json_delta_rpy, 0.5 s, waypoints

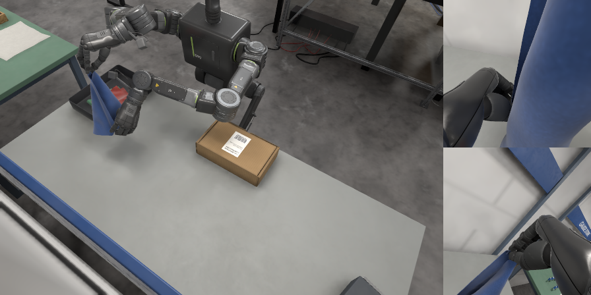R 617 -67 1278, 46 -27 -85, 73 -43 53, 0, tips 15 40 125, 21 51 126, 4 49 126, -13 47 122, -27 49 109. L 633 -37 1021, 31 -48 -82, -83 -55 0, 0, tips 15 -44 124, 21 -53 126, 2 -47 126, -13 -47 121, -28 -49 109. Base. Camera 1019 671 1883, -51 -31 -80, -55 83 3

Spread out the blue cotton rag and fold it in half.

{"right": {"position": {"x": -0.1, "y": -0.1, "z": 0.3}, "rotation": {"roll": -0.1, "pitch": 0.0, "yaw": 0.0}, "thumb": {"thumb_x": 5.0, "thumb_y": 33.8, "thumb_z": -17.3}, "index": {"index_x": -2.0, "index_y": -21.4, "index_z": -9.8}, "middle": {"middle_x": 0.5, "middle_y": -9.0, "middle_z": -4.8}, "ring": {"ring_x": 0.0, "ring_y": 0.7, "ring_z": -0.2}, "little": {"little_x": 0.1, "little_y": 0.1, "little_z": 0.0}}, "left": {"position": {"x": 0.0, "y": 0.0, "z": -0.3}, "rotation": {"roll": 0.0, "pitch": 0.0, "yaw": -0.1}, "thumb": {"thumb_x": 5.0, "thumb_y": -30.0, "thumb_z": -15.8}, "index": {"index_x": -1.2, "index_y": 18.9, "index_z": -8.4}, "middle": {"middle_x": 2.9, "middle_y": 9.2, "middle_z": -5.8}, "ring": {"ring_x": 0.0, "ring_y": -0.7, "ring_z": 0.4}, "little": {"little_x": 0.1, "little_y": -0.7, "little_z": 0.0}}}
